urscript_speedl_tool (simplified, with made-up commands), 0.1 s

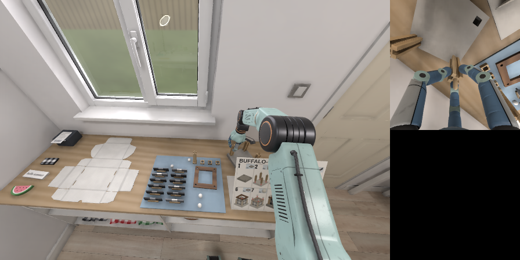R 258 677 551, -5 100 0, -93 -5 -36, 19, tips 0 -16 146, 17 8 151, -17 8 151. Base. Camera 790, 0 69 73, 100 0 0

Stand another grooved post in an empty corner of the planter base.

speedl(in_tool([0.000, -0.001, 0.011, 0.00, 0.00, 0.00]), a=5)
rq_move(247)
set_thumb([0.000, 0.000, 0.000])
set_index([0.000, 0.000, 0.000])
set_middle([0.000, 0.000, 0.000])
set_base([0.000, 0.000, 0.00])
